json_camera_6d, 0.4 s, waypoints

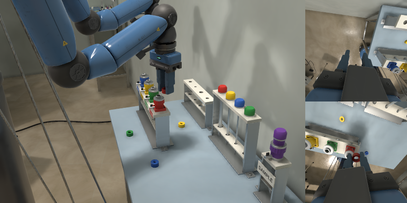R 43 -42 949, 4 90 43, 65 30 -70, 25. L 5 -247 1360, 4 91 42, 17 41 -90, 40. Base. Camera 584, -4 -90 -43
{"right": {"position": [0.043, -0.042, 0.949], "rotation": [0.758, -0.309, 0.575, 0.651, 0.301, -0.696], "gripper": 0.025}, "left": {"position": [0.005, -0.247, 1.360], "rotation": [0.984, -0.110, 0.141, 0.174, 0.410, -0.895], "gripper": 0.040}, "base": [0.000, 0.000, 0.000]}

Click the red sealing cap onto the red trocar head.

{"right": {"position": [0.021, -0.055, 0.962], "rotation": [0.715, -0.326, 0.619, 0.699, 0.285, -0.656], "gripper": 0.000}, "left": {"position": [0.005, -0.247, 1.360], "rotation": [0.984, -0.110, 0.141, 0.174, 0.410, -0.896], "gripper": 0.040}, "base": [0.000, 0.000, 0.000]}
